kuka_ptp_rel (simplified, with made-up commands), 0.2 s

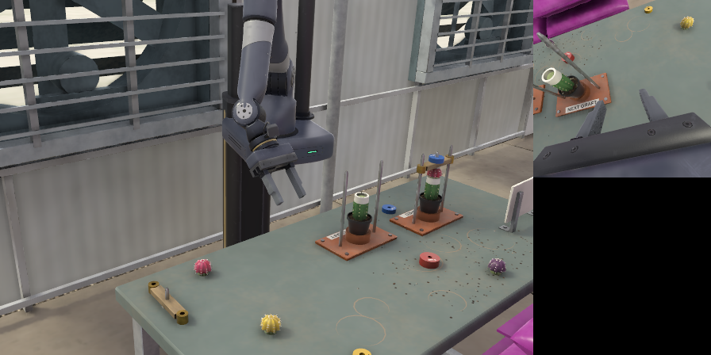R joints 31 43 109 98 33 41, 519 -134 122, 67 22 -71, 32 -95 0, 59. Torso joints 528. Camera 1603 -618 646, -86 34 -38, 36 93 3

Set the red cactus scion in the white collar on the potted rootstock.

PTP_REL {A1 4.28, A2 2.84, A3 -4.74, A4 -5.22, A5 0.53, A6 3.61}
